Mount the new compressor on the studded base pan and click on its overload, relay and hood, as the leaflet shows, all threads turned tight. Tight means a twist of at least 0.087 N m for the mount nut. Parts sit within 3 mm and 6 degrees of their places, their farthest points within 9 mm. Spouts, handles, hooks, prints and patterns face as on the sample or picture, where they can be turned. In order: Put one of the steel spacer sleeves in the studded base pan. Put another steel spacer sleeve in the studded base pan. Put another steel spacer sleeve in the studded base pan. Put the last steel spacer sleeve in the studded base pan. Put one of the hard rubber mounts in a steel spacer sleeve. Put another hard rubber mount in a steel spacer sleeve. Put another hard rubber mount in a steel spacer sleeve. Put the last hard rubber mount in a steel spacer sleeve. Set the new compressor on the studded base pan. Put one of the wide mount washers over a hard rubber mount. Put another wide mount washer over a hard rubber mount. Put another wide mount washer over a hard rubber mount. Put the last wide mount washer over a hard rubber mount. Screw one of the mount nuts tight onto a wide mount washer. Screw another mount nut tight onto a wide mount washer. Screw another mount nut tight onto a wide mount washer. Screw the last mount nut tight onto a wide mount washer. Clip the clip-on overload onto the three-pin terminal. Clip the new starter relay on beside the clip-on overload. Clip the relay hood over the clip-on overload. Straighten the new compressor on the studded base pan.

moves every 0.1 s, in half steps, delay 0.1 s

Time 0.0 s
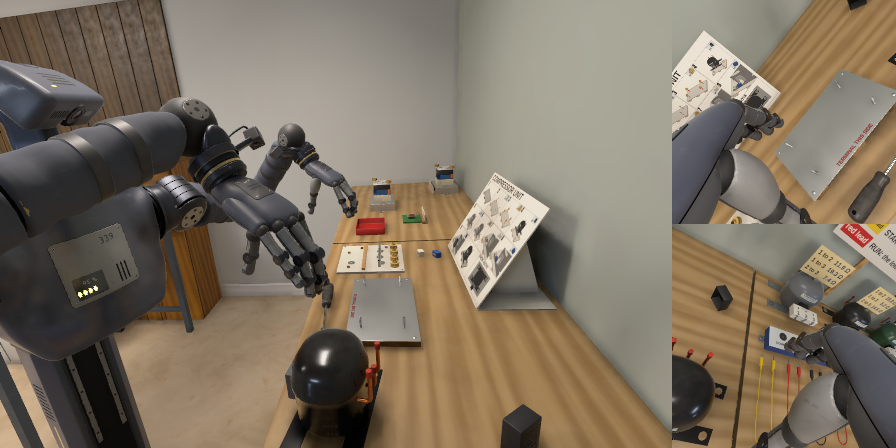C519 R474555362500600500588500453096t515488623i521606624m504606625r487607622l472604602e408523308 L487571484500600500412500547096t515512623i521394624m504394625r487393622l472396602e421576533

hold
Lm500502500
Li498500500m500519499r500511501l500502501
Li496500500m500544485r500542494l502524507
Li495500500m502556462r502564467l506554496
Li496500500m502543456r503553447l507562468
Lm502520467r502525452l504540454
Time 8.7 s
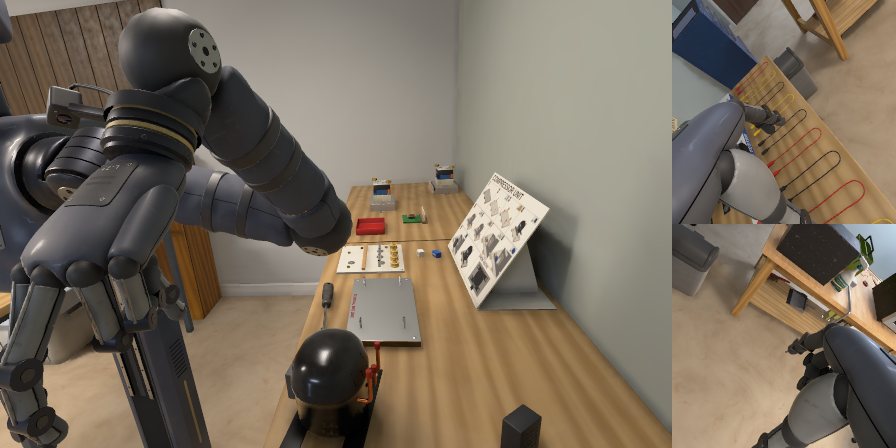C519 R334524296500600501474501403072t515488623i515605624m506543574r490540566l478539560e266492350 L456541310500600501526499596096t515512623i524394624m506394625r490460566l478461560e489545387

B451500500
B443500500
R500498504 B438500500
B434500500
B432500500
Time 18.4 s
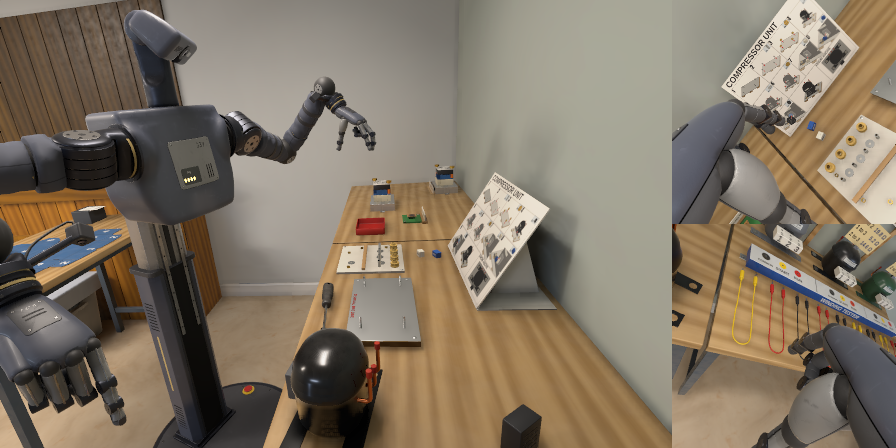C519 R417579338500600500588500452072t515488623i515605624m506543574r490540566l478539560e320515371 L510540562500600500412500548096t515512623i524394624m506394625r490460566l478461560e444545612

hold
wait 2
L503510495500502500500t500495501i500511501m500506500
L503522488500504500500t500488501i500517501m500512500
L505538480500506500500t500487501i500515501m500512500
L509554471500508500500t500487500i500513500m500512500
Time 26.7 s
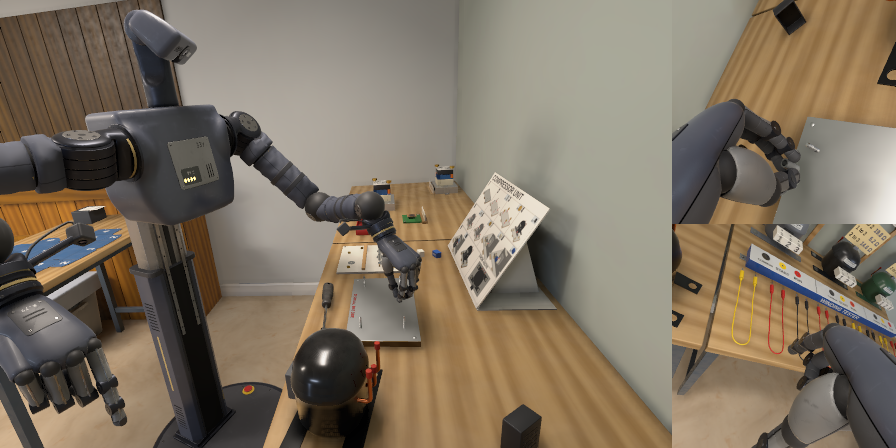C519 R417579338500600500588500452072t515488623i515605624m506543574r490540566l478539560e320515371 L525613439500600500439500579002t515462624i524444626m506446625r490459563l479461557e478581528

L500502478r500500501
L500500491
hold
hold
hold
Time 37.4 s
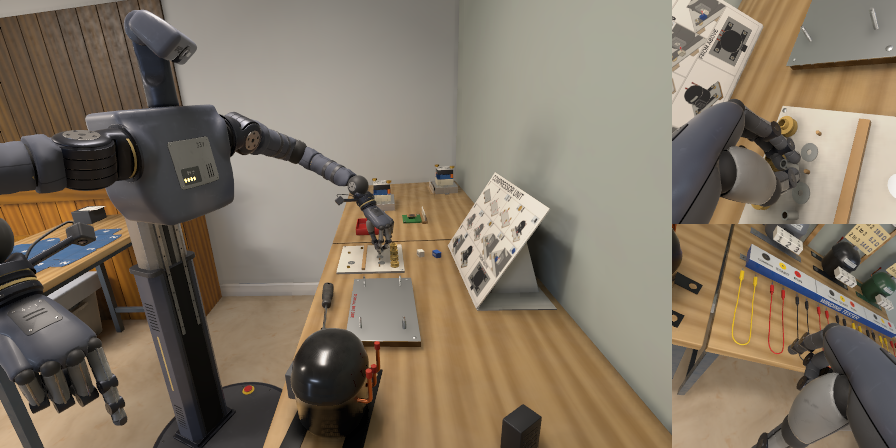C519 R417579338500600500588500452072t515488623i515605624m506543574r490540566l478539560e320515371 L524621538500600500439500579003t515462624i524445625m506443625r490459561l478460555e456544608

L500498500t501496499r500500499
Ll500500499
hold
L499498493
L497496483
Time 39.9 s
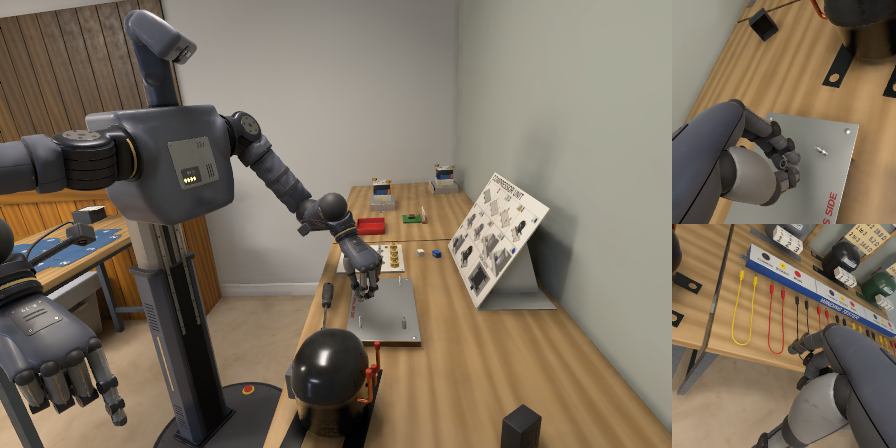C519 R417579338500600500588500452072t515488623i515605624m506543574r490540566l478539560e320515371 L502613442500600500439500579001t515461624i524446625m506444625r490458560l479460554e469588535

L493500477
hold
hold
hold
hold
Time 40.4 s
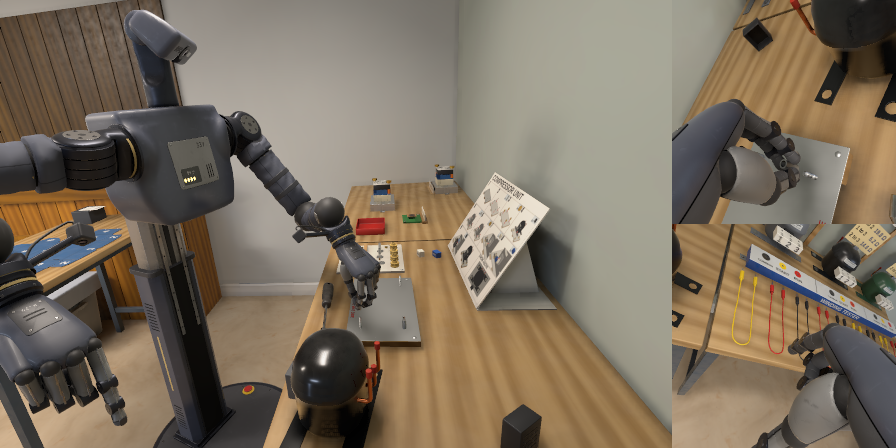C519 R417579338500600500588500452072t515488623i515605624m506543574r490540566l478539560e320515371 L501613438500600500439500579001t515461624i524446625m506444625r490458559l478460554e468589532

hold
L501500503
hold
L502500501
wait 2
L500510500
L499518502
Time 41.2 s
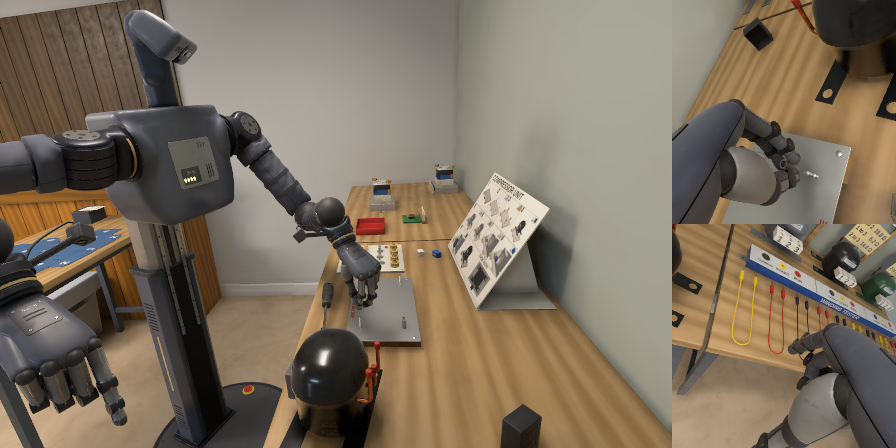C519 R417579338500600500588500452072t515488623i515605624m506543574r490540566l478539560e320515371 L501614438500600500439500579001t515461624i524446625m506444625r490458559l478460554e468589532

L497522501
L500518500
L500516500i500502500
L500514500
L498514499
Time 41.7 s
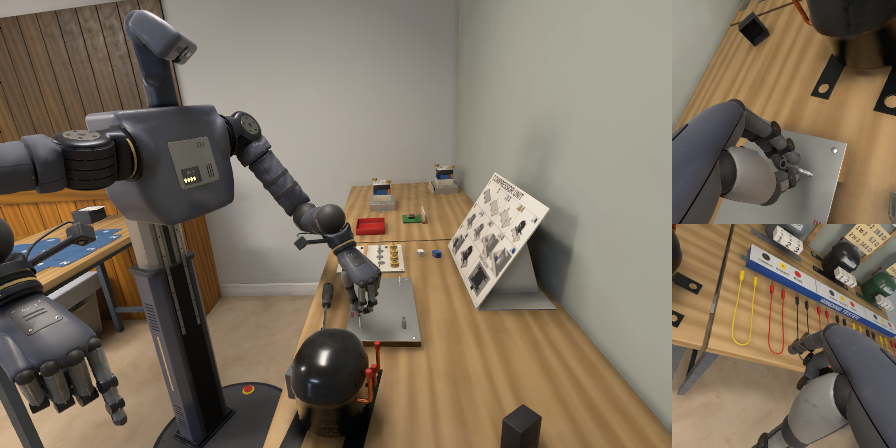C519 R417579338500600500588500452072t515488623i515605624m506543574r490540566l478539560e320515371 L501619438500600500439500579001t515461624i524446625m506444625r490458559l478460554e467590533

L497518501t501497499m500501499l500500501
L499522502t501498499r500501501
L500526500t501499499r500501502l501500502
L500526500m499500500
L499522502t500496499m500501500
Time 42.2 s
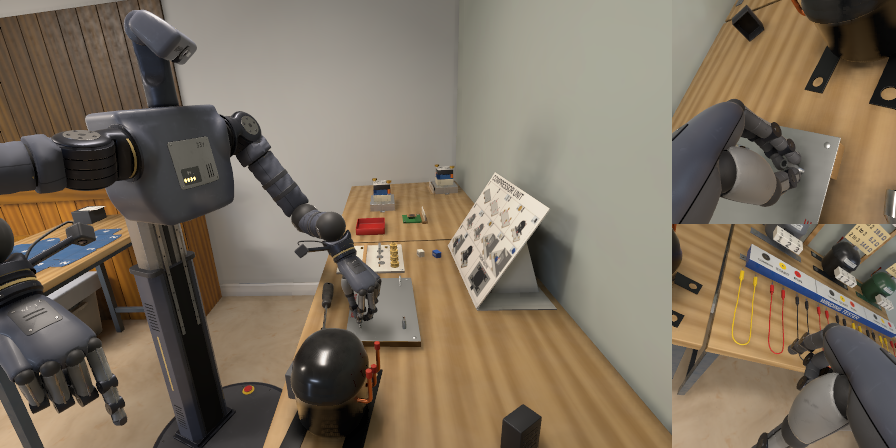C519 R417579338500600500588500452072t515488623i515605624m506543574r490540566l478539560e320515371 L501624438500600500439500579002t516462624i524446625m506444624r490459561l479460555e465591534

L499512502
L500504500
Li499502499r500500499l500500499
hold
hold
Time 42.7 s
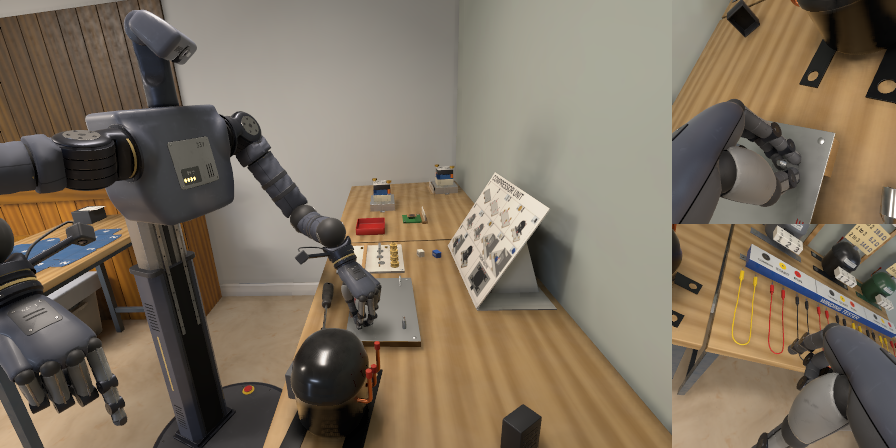C519 R417579338500600500588500452072t515488623i515605624m506543574r490540566l478539560e320515371 L501626438500600500439500579002t515461624i524446625m507444625r490459561l479460555e464591534

hold
hold
L500498500
Lt501496499
hold
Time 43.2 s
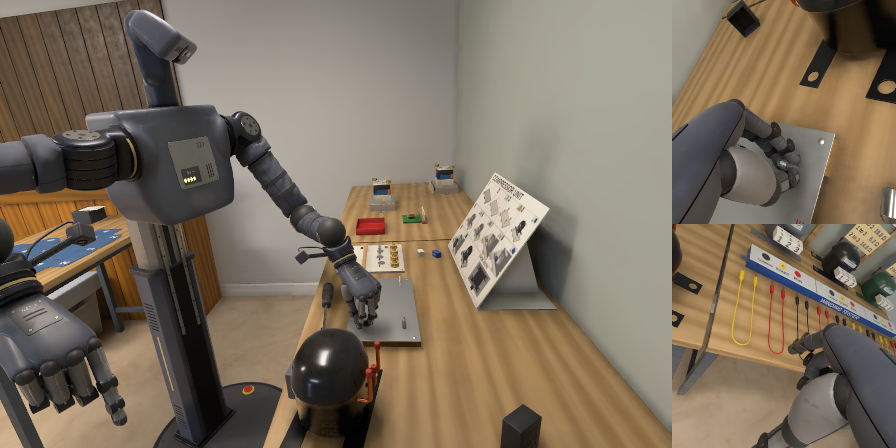C519 R417579338500600500588500452072t515488623i515605624m506543574r490540566l478539560e320515371 L501626438500600500439500579002t515462624i524446625m507444625r490459561l479460555e465591534

hold
Lt500498500i500501500m500501500
Lt499500500i500501500m500501500
Lt500502500i500499500m500498500
Lt500503500i500497500m500497500
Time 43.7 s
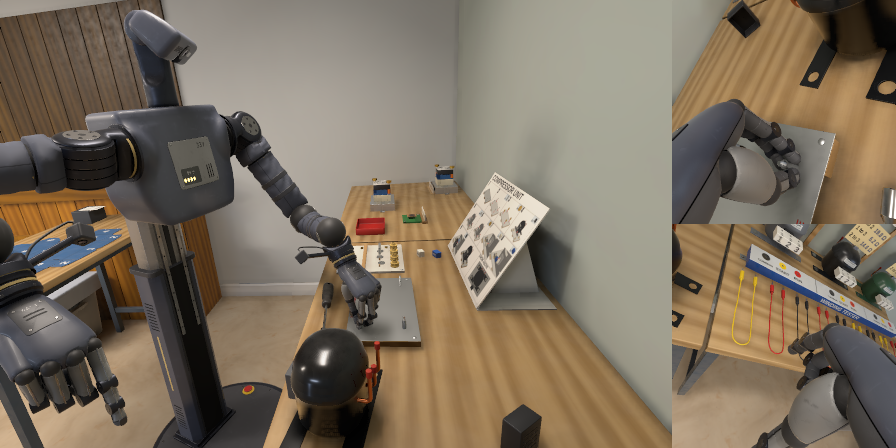C519 R417579338500600500588500452072t515488623i515605624m506543574r490540566l478539560e320515371 L501626438500600500439500579003t515462624i524446626m507443625r490459561l479460555e465591534

L500500500t500504500i500495500m500495500
Lt500505500i500492500m500495500r500500501l500500501
Li500494500r500500502l500500502
Lt500503500r500500503l500500503
Lr499500503l500500502
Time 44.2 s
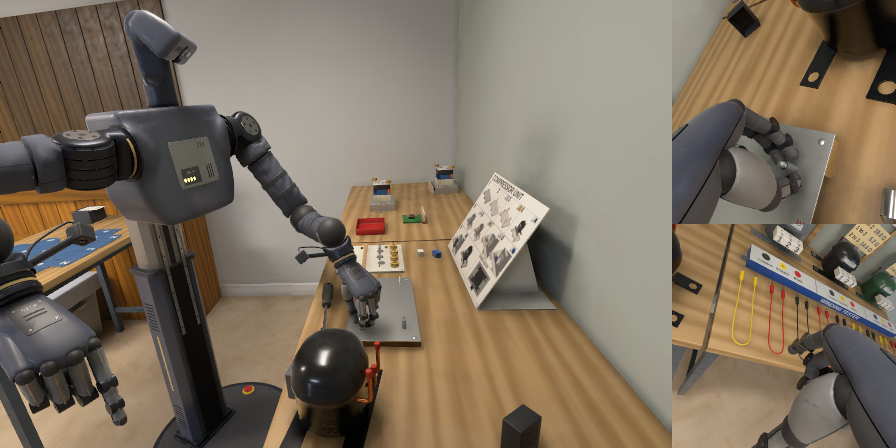C519 R417579338500600500588500452072t515488623i515605624m506543574r490540566l478539560e320515371 L501626438500600500439500579015t515468624i524438625m507437625r490459562l478460556e465591534

Ll500500502
Lr500500502
hold
L500494500l500501501
L500484500r500501501
L502470505
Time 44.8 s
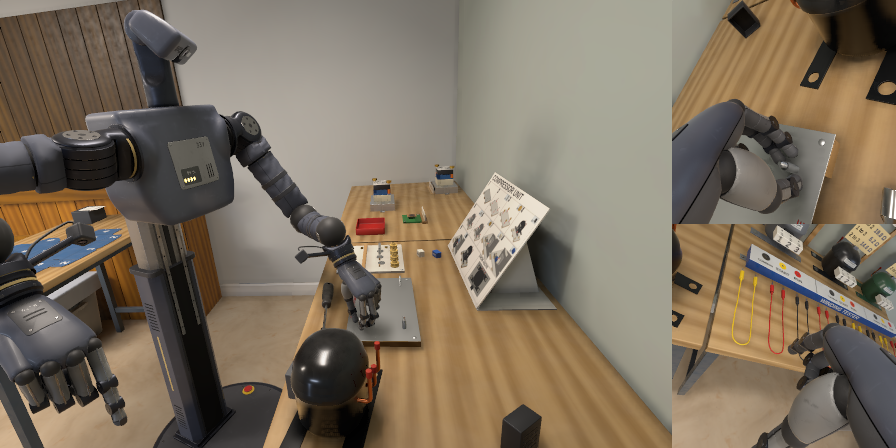C519 R417579338500600500588500452072t515488623i515605624m506543574r490540566l478539560e320515371 L501625438500600500439500579017t515469624i524438625m507437625r490459565l478461559e465591534

L503456517l501500501
L509456542
L517470575l501500500
L522486597
L523490604
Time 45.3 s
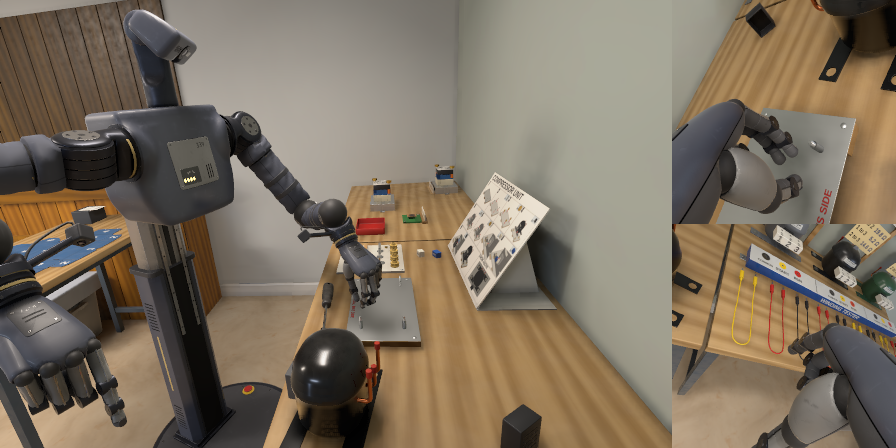C519 R417579338500600500588500452072t515488623i515605624m506543574r490540566l478539560e320515371 L504616452500600500439500579017t515469624i524437625m507437625r490460566l479461560e467589546

L525490605
L525492605
L523496604
L523498604
L524498607
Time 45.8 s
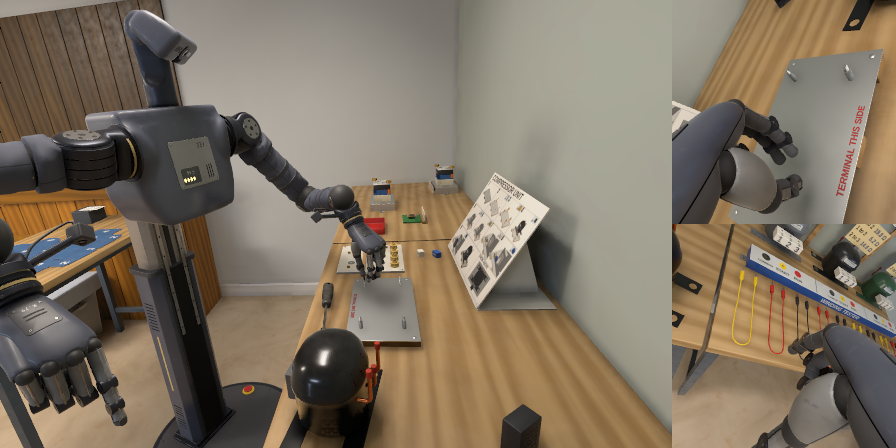C519 R417579338500600500588500452072t515488623i515605624m506543574r490540566l478539560e320515371 L510614480500600500439500579017t515469624i524437625m507437625r490460566l479461560e465581572

L524500607
L525502605
L523504604
L523506604
L525508605
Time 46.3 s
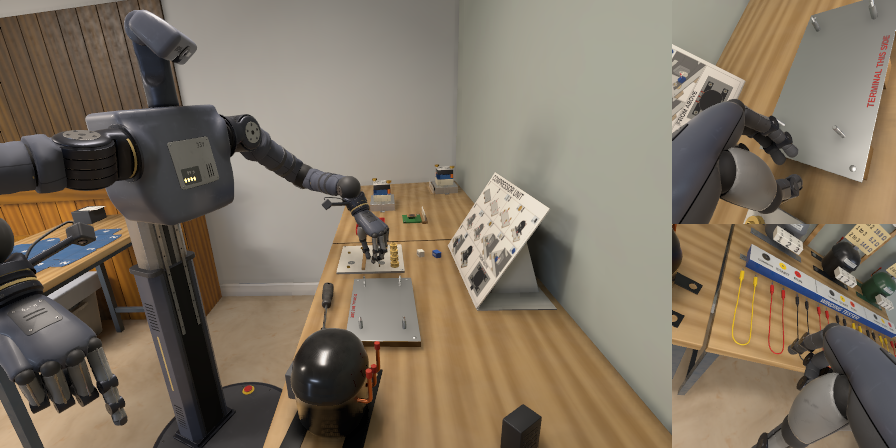C519 R417579338500600500588500452072t515488623i515605624m506543574r490540566l478539560e320515371 L516615508500600500439500579017t515469624i524437625m507437625r490460566l479461560e460563596

L525510605
L522512606
L523512604
L524514602e502408528
L523514591e484458519
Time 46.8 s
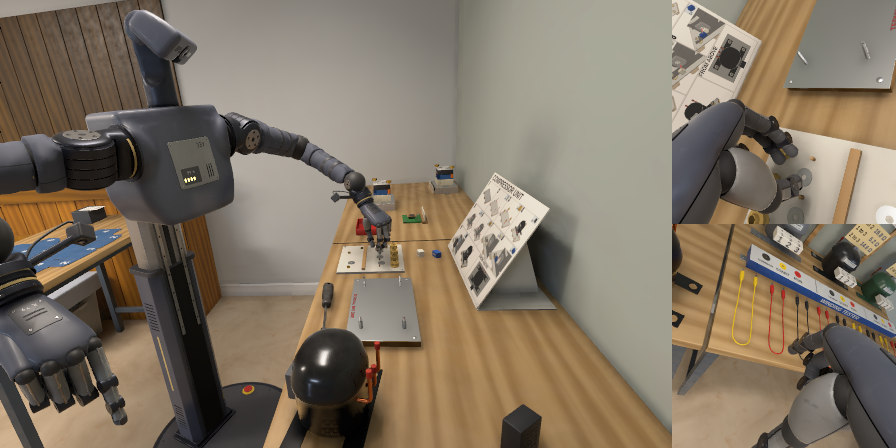C519 R417579338500600500588500452072t515488623i515605624m506543574r490540566l478539560e320515371 L522618536500600500439500579017t515469624i524437625m507437625r490460566l479461560e459537608

L518512579e469502514
L512510563
L506508543
L505504522
L500502509
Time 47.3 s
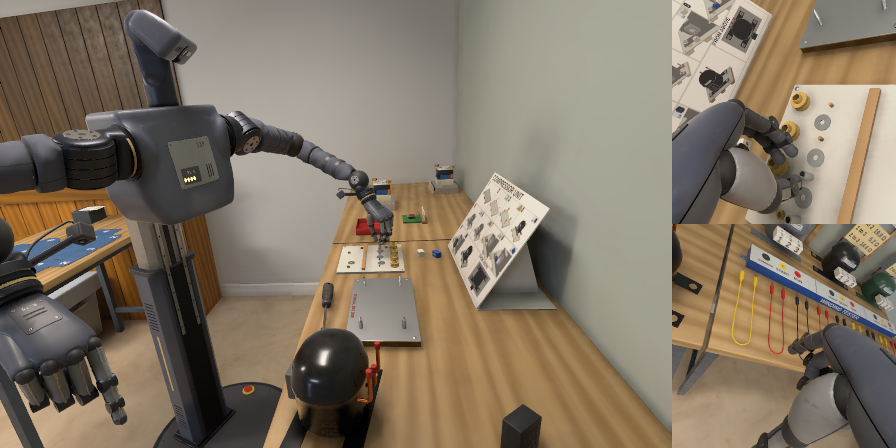C519 R417579338500600500588500452072t515488623i515605624m506543574r490540566l478539560e320515371 L525620550500600500439500579017t515469624i524437625m507437625r490460566l479461560e453539610

hold
hold
L500500500
L500506500
L500516500
L501526498
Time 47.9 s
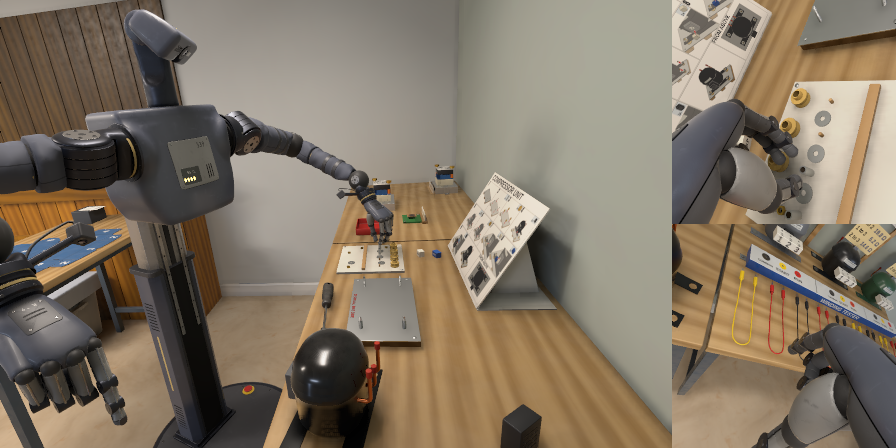C519 R417579338500600500588500452072t515488623i515605624m506543574r490540566l478539560e320515371 L525621550500600500439500579017t515469624i524437625m507437625r490460566l479461560e453540610

L501534498
L500534500
L500528500
L500518500e502510496
L500508500
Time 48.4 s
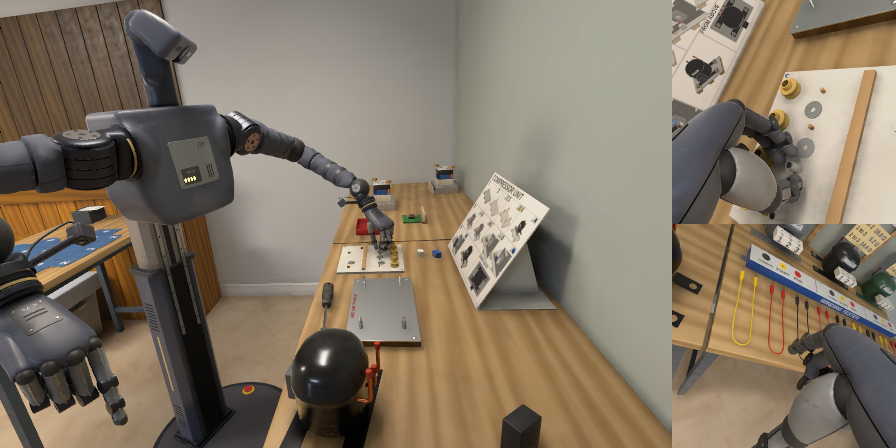C519 R417579338500600500588500452072t515488623i515605624m506543574r490540566l478539560e320515371 L526629550500600500439500579017t515469624i524437625m507437625r490460566l479461560e454545608

hold
L500500500
hold
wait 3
L497500501
hold
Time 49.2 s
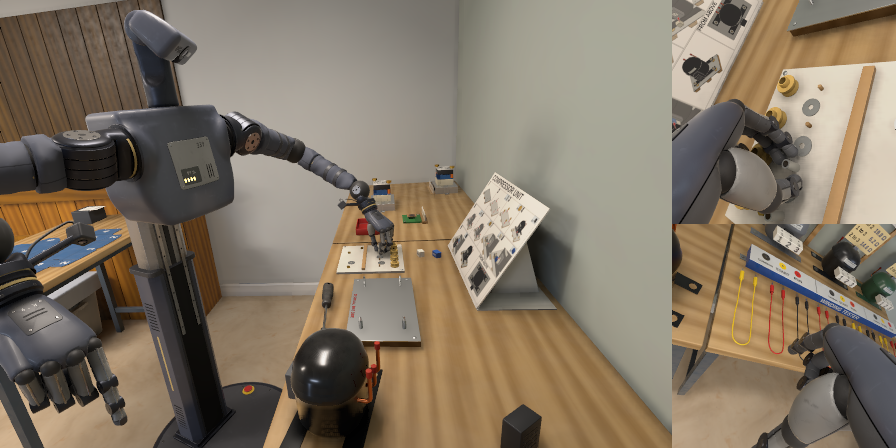C519 R417579338500600500588500452072t515488623i515605624m506543574r490540566l478539560e320515371 L525630550500600500439500579017t515469624i524437625m507437625r490460566l479461560e454544608

L500500500
hold
Lt500496500i500505500m500504500
Lt500495500m500505500
Lt500495500i500506500
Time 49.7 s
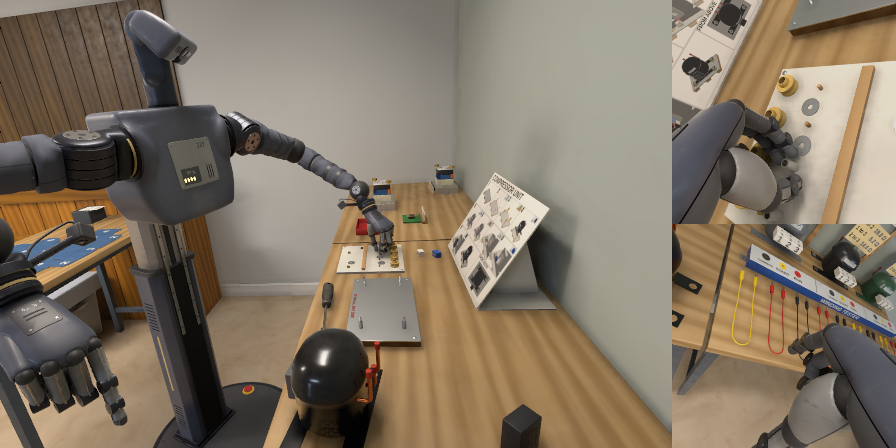C519 R417579338500600500588500452072t515488623i515605624m506543574r490540566l478539560e320515371 L525630550500600500439500579011t515466624i524441626m507440625r490460566l479461560e454544608

Li500502500
Lt500496499i499503499m500502499r500499499l500500499
Lt500498500i500501500m500503500r500499500l500501500
Lt500497499i500503499m500501500l500500499
Li500503499r500500498l500500498
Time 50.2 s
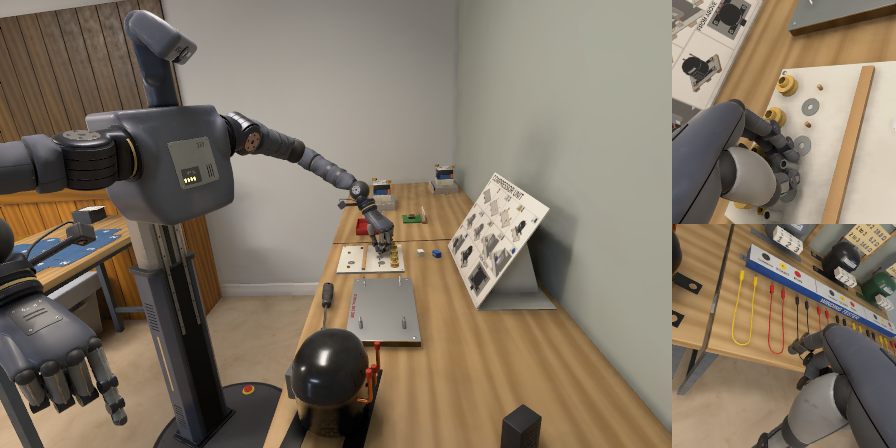C519 R417579338500600500588500452072t515488623i515605624m506543574r490540566l478539560e320515371 L525630550500600500439500579004t515463624i524444626m507444625r490459566l479461559e454544608

Lt501496499i499504499m500501499r500500497
Ll500500498
L500498500r500500497l500499498
L500492500t500497499r500499498
L500482500
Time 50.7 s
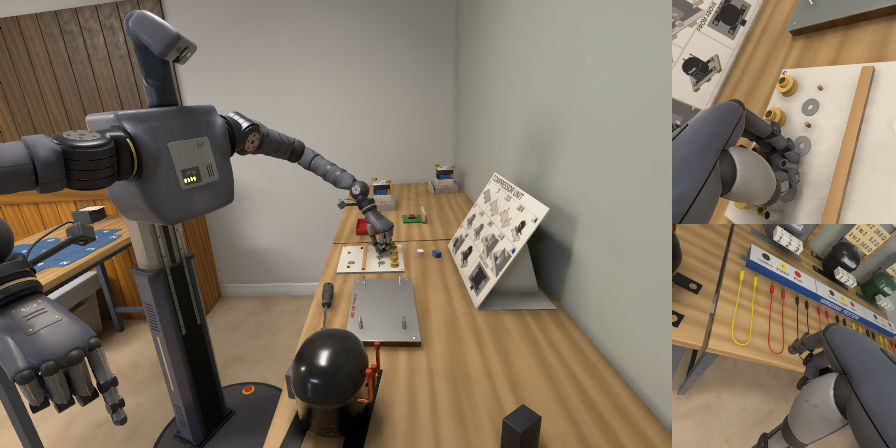C519 R417579338500600500588500452072t515488623i515605624m506543574r490540566l478539560e320515371 L525629550500600500439500579002t515462624i524445625m507444624r490459562l478460556e454544609

L499470502
L499462502
L500466500
L501476498
L501488498
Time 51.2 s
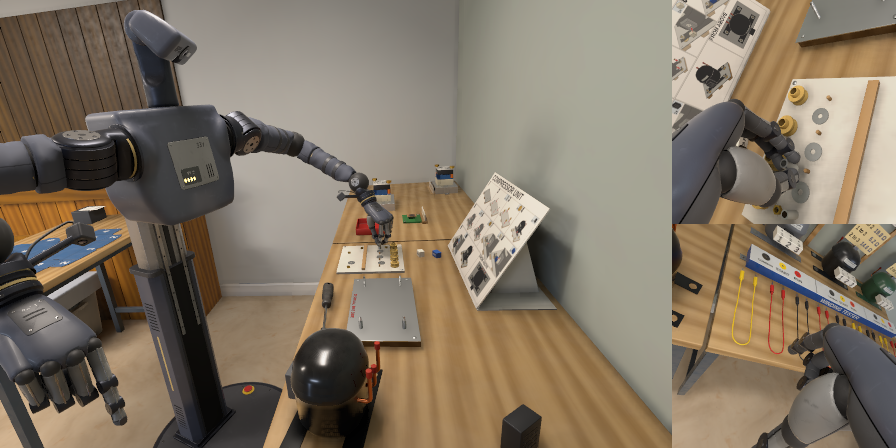C519 R417579338500600500588500452072t515488623i515605624m506543574r490540566l478539560e320515371 L525621550500600500439500579002t515462624i524445625m507444624r490459561l478460556e453538610

L500496500
hold
hold
L501498489e512488497
L502494477e525478494
L505488456e539472488
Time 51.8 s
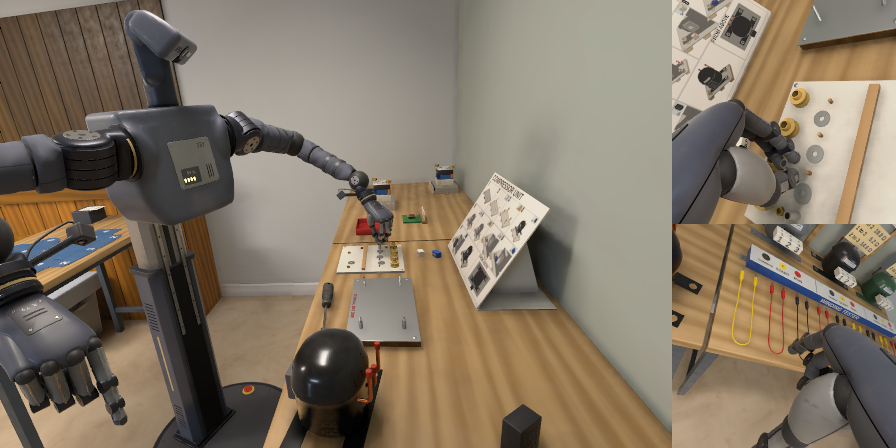C519 R417579338500600500588500452072t515488623i515605624m506543574r490540566l478539560e320515371 L525620549500600500439500579002t515462624i524445625m507444624r490459561l478460556e456536610

L507486439e536490484
L507482426e518538482
L507484417
L508484409
L511482399
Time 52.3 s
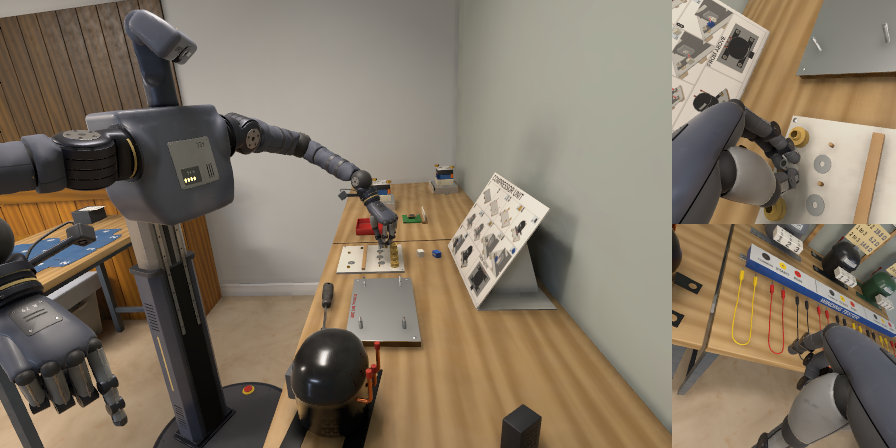C519 R417579338500600500588500452072t515488623i515605624m506543574r490540566l478539560e320515371 L527617531500600500439500579002t515462624i524445625m507444624r490459561l478460556e461547604

L511486392
L512488391
L512490391
L511494394
L508498404
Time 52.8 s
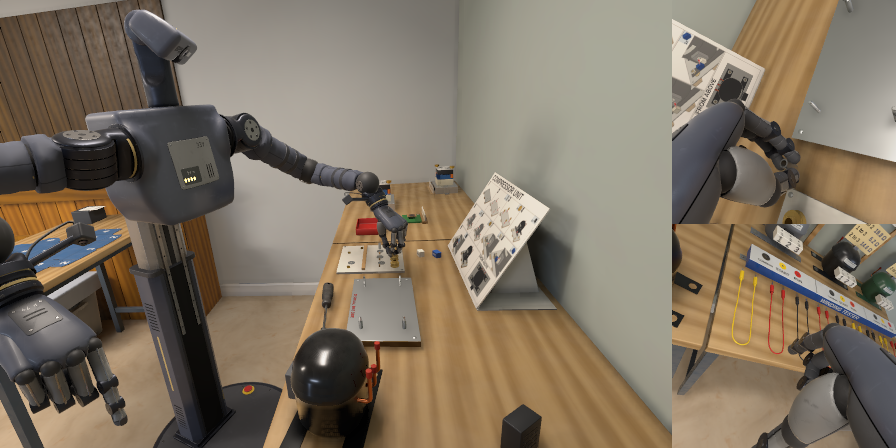C519 R417579338500600500588500452072t515488623i515605624m506543574r490540566l478539560e320515371 L530614503500600500439500579002t515462624i523446625m507444624r490459561l478460556e470567584

L506500418
L505500438
L504500460
L503500479
hold
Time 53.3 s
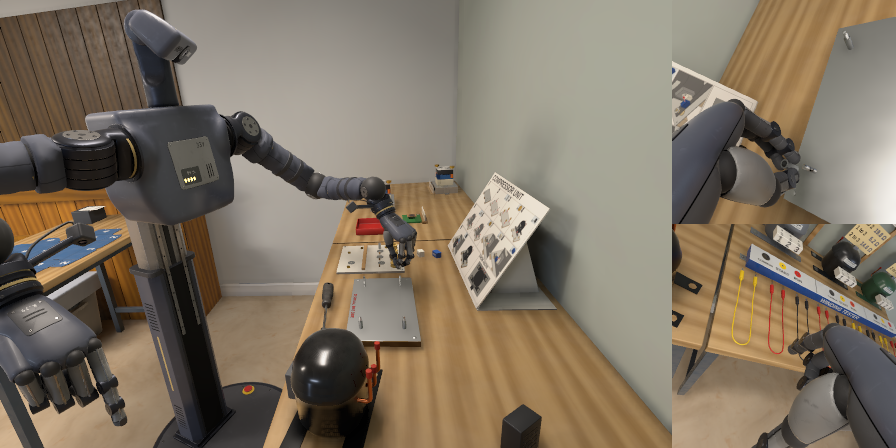C519 R417579338500600500588500452072t515488623i515605624m506543574r490540566l478539560e320515371 L532614485500600500439500579002t515462624i523446625m507444624r490459561l478460556e475574571

L500500500
hold
hold
L499506502
L499514502
L501520503
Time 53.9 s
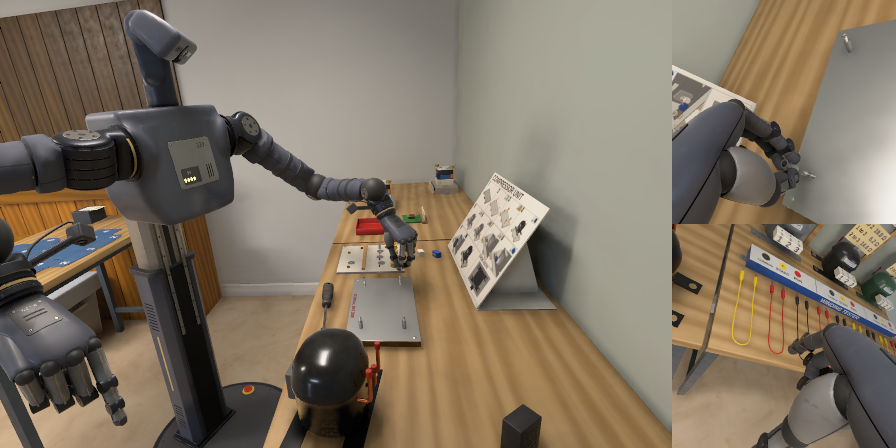C519 R417579338500600500588500452072t515488623i515605624m506543574r490540566l478539560e320515371 L532615485500600500439500579002t515462624i523446625m507444624r490459561l478460556e474574571

L502520501
L500516500
L500514500
L500514500
L500516500
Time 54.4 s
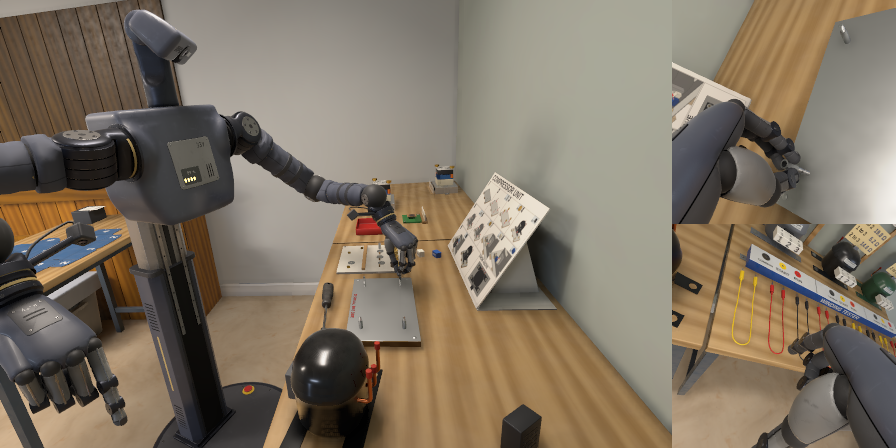C519 R417579338500600500588500452072t515488623i515605624m506543574r490540566l478539560e320515371 L532620485500600500439500579002t515462624i523446625m507444624r490459561l478460556e473575571

L500520500
L499524502
L499526502
L499524502
L500516500
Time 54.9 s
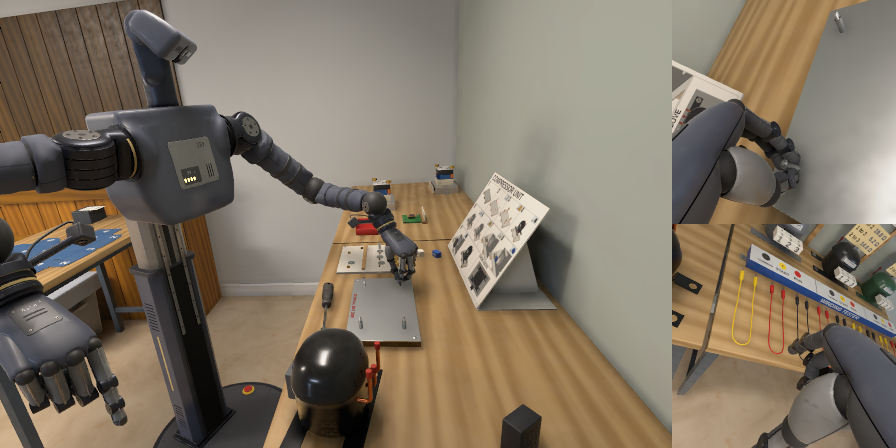C519 R417579338500600500588500452072t515488623i515605624m506543574r490540566l478539560e320515371 L532626486500600500439500579002t515462624i523446625m507444624r490459561l478460556e472577570

hold
hold
Lt501497499m500500501r500500499
Lt500499500i500501500m500500501
Lt500501500i500499500m500500499r500500501
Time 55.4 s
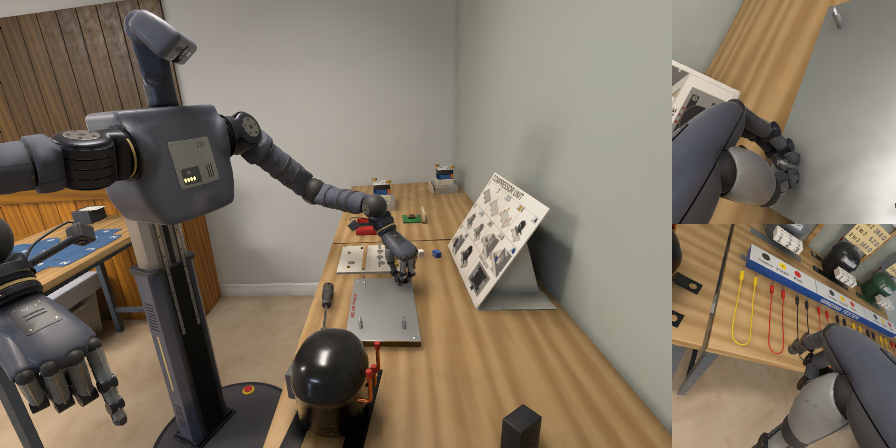C519 R417579338500600500588500452072t515488623i515605624m506543574r490540566l478539560e320515371 L532626485500600500439500579002t515461624i523446625m507443625r490459561l478460556e472577570

Lt500502500i500498500m500499499r500500501
Lt500503500i500497500m500497500
Lt500504500i500496500m500495500
Lt500505500i500494500m500495500r500500501l500500501
Lm500497500r500500502l500500502
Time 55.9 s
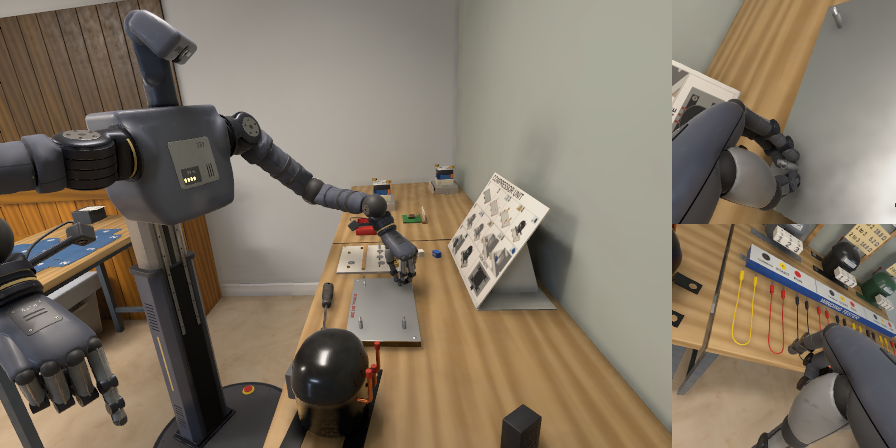C519 R417579338500600500588500452072t515488623i515605624m506543574r490540566l478539560e320515371 L532626486500600500439500579011t514466624i524441625m507439624r490459562l478460556e472577570

hold
Lt501502500r500500502l500500502
Li500499500
Lr500500502
Lr500501501
L500494500l501501501
L500484500r500501501
L499468506
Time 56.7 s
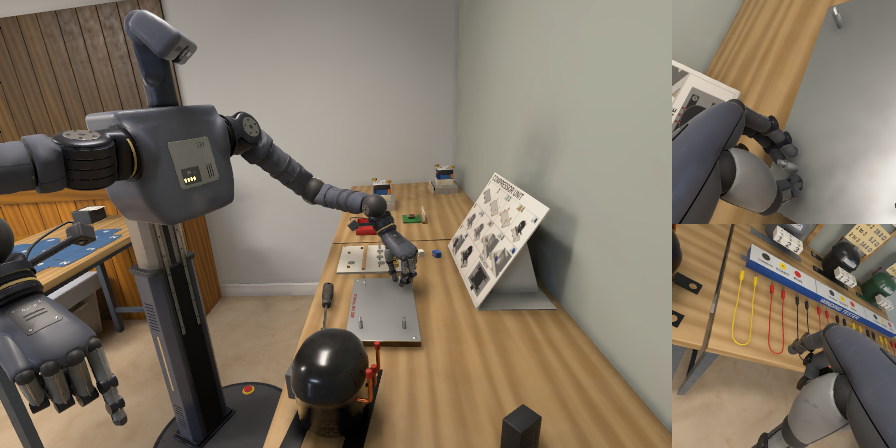C519 R417579338500600500588500452072t515488623i515605624m506543574r490540566l478539560e320515371 L532626485500600500439500579017t515469624i524437625m507438625r490460565l479460559e472577570

L499454515
L498458541
L496472573
L494488597
L495492604
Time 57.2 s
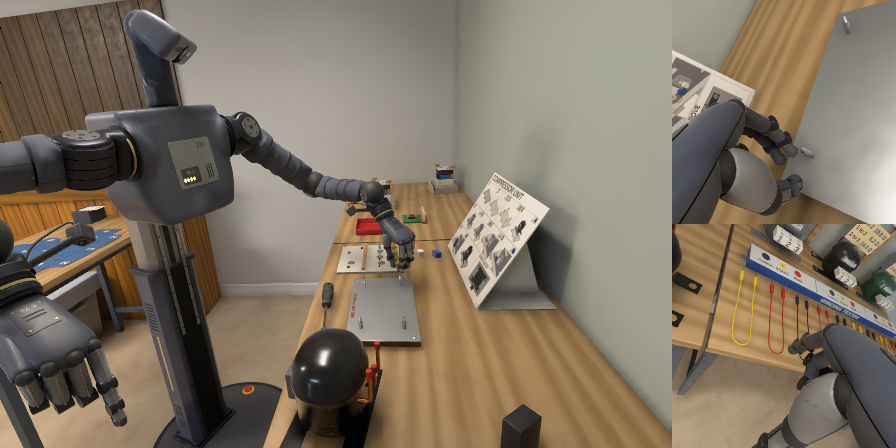C519 R417579338500600500588500452072t515488623i515605624m506543574r490540566l478539560e320515371 L532617497500600500439500579017t515469624i524437625m507438625r491460566l479461559e470569583

L494496606
L492498605
L492502605
L494504606
L495506604
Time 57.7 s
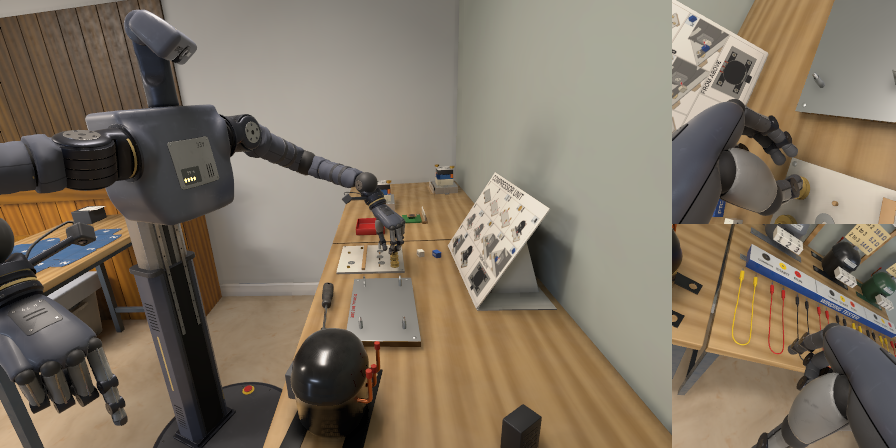C519 R417579338500600500588500452072t515488623i515605624m506543574r490540566l478539560e320515371 L529616525500600500439500579017t515469624i524437625m507438625r491460566l479461559e462548603

L493508599e502386534
L493508585e527364513
L495508566e540376490
Re502500501 L499508557e529416485
L499506557
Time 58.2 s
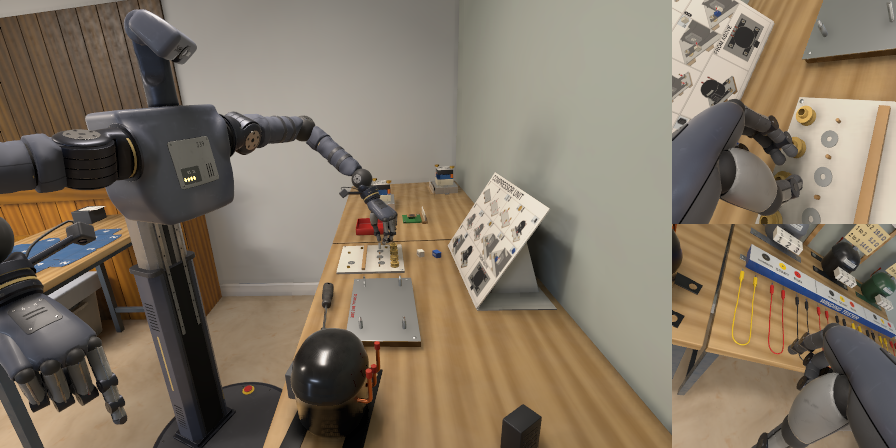C519 R417579338500600500588500452072t515488623i515605624m506543574r490540566l478539560e320515371 L528618547500600500439500580017t515469624i524437625m507438625r491460566l479461559e468519605

L498506561500498500500
L495508562
L495508553
L496506536
L498504519
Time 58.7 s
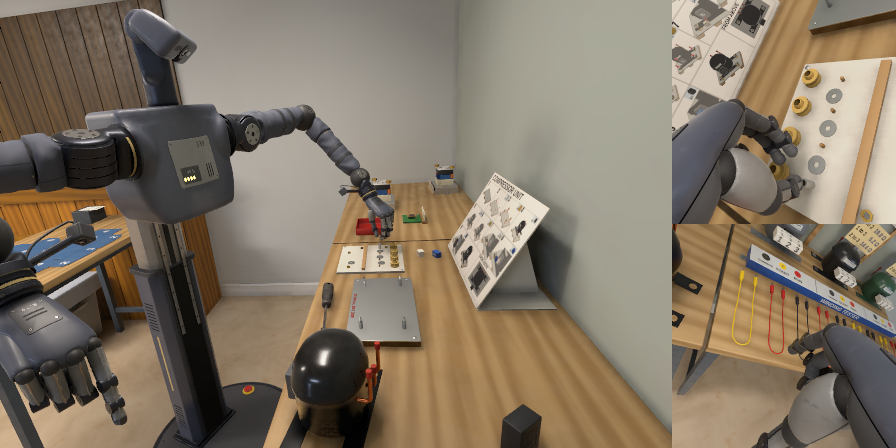C519 R417579338500600500588500452072t515488623i515605624m506543574r490540566l478539560e320515371 L527620561500600500438500579017t515469624i524437625m507438625r491460566l479461559e466515606

hold
hold
hold
hold
L498510499
L498522499
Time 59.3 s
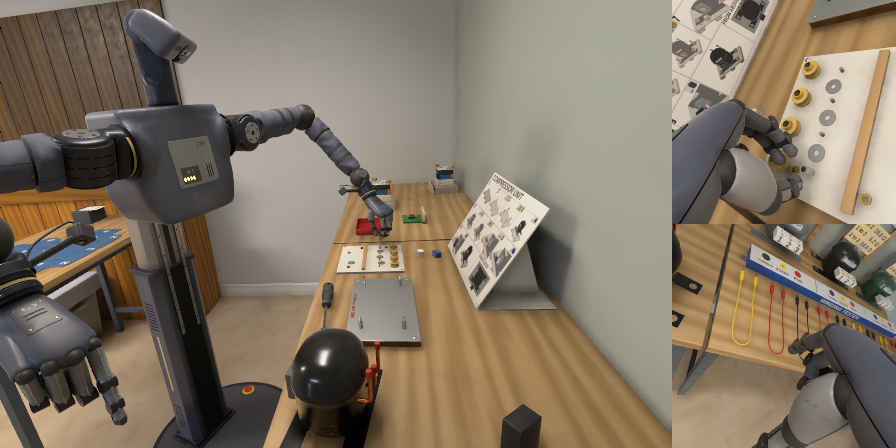C519 R417579338500600500588500452072t515488623i515605624m506543574r490540566l478539560e320515371 L527620563500600500439500579017t515469624i524437625m507438625r491460566l479461559e466515606

L497532501
L499534502
L498532499
L500524500
L500512500
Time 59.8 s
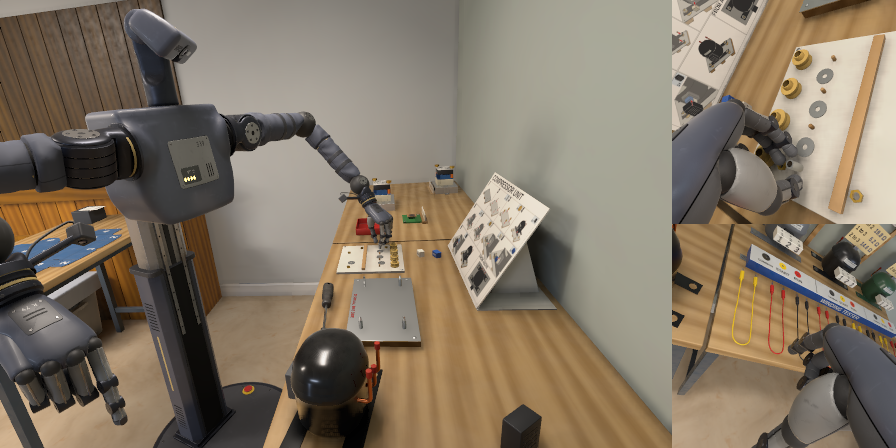C519 R417579338500600500588500452072t515488623i515605624m506543574r490540566l478539560e320515371 L527629563500600500439500579017t515469624i524437625m507438625r491460566l479461559e466523606

hold
L500500500
hold
Lt500497501i500504500m500503501
Li500505500m500504501
Lt500496500i500505500m500504500
Lt500494500i500505500m500505500
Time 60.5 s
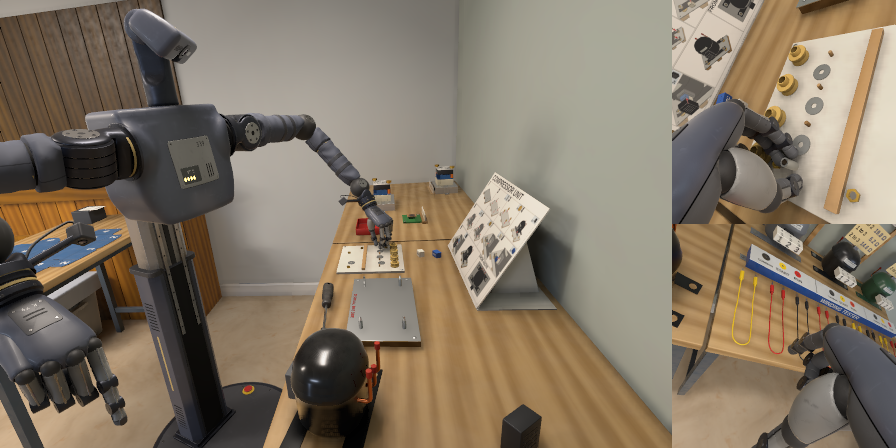C519 R417579338500600500588500452072t515488623i515605624m506543574r490540566l478539560e320515371 L527630563500600500439500579012t515467625i524441625m507441626r491460566l479461559e466523606

Lt500495499i500502500m500503499r500500499
Lt500494498i499502499m500503499r500500497l500500498
L500500500t500494498i499504499m499503499l500500497
Lt500501500i500501500m499500500r499500501l500500501
Lt500497499i500504499m500502499r499500501l500500501
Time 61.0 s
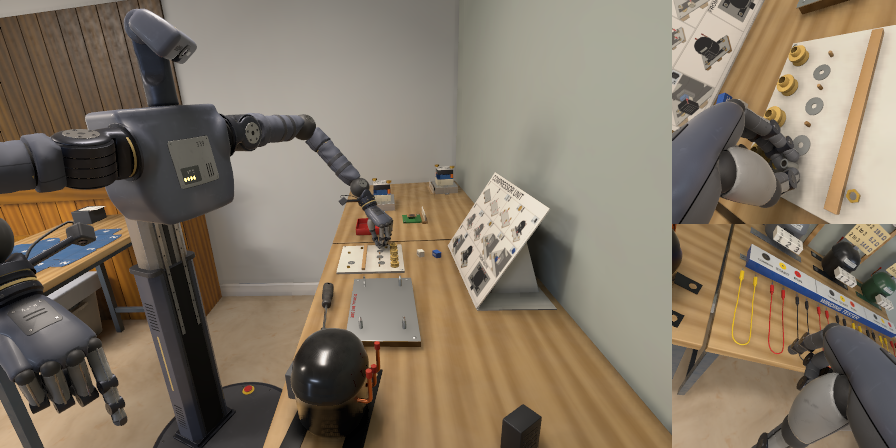C519 R417579338500600500588500452072t515488623i515605624m506543574r490540566l478539560e320515371 L527630563500600500439500579002t515461624i523443625m506444625r491460563l479461557e466524606

Lr500499498l500499499
L500498500i500503499r500500497l501500497
L500490500t500498500i499501500m500501500r500500497l501500497
L500482500r500499498l500500498
L500470500l500499499
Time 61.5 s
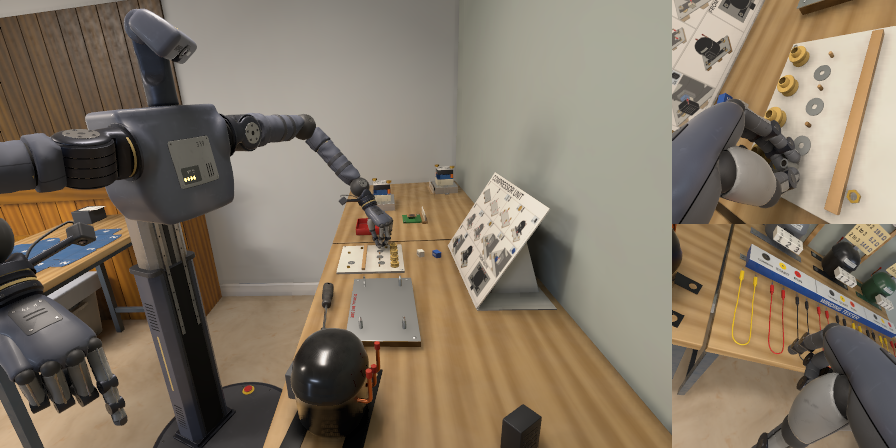C519 R417579338500600500588500452072t515488623i515605624m506543574r490540566l478539560e320515371 L527628563500600500439500579003t515462624i524444626m506445625r490460562l479461556e466522607

L500464500i500503499
L500466500
L498476499t500497499
L500488500t500496499m500502499
L500496500
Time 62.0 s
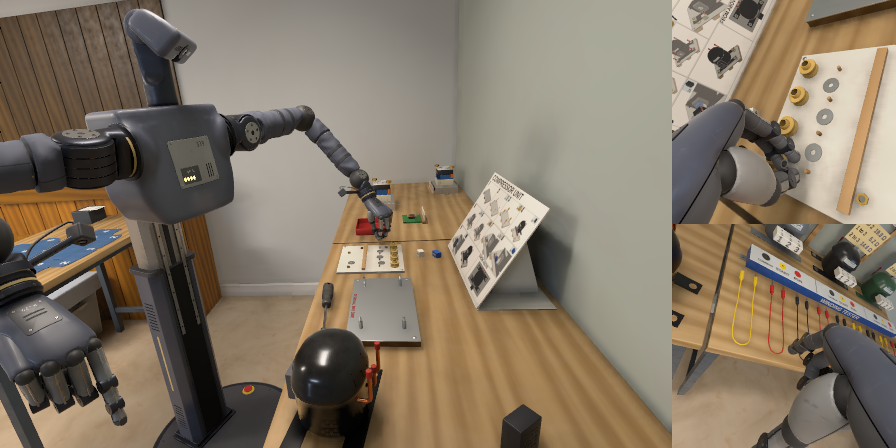C519 R417579338500600500588500452072t515488623i515605624m506543574r490540566l478539560e320515371 L527621563500600500439500579002t515462624i524445625m506445625r490459561l479460555e466515606

hold
hold
hold
Le494504504
hold
